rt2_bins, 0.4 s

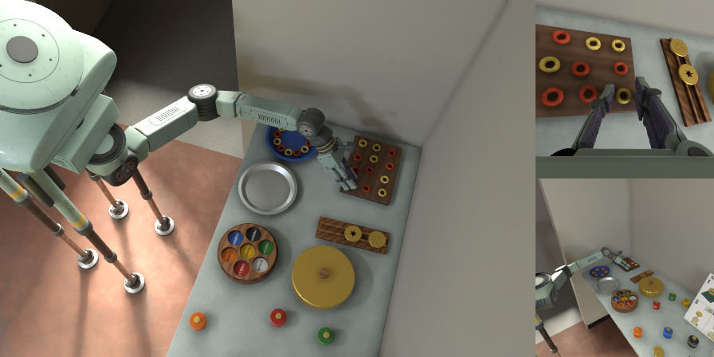R 863 312 45, 68 -16 -72, 1 -97 23, 33. Base. Camera 883 -435 1473, -17 41 -90, 92 39 1

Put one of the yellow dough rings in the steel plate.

0 128 128 124 128 128 128 184 128 128 128
